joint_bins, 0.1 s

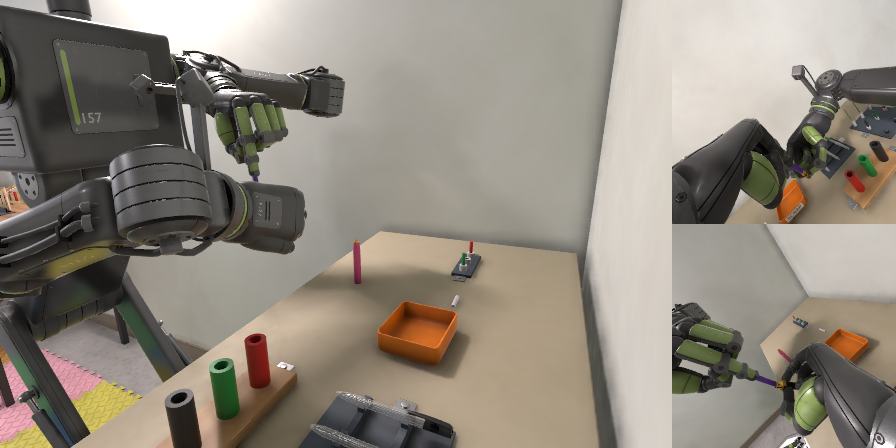R joints 39 16 -17 75 94 -95 15, 456 -49 968, -72 61 -32, 68 71 -17, 0, tips 9 38 105, 18 56 109, 6 45 63, -10 43 56, -22 41 51. L joints 80 24 -88 129 18 -84 84, 446 -45 1027, 42 -20 -89, -83 33 -46, 0, tips 21 -44 80, 18 -46 124, 6 -44 74, -10 -40 67, -23 -39 60. Torso joints 417. Base. Camera 786 -435 1087, -47 84 -27, 88 48 -4

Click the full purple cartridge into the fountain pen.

128 128 128 128 128 128 128 0 128 128 128 128 128 128 128 128 128 128 128 128 128 128 128 128 128 128 128 128 128 128 0 128 128 128 128 129 127 128 128 128 128 128 128 128 128 128 128 128 128 128
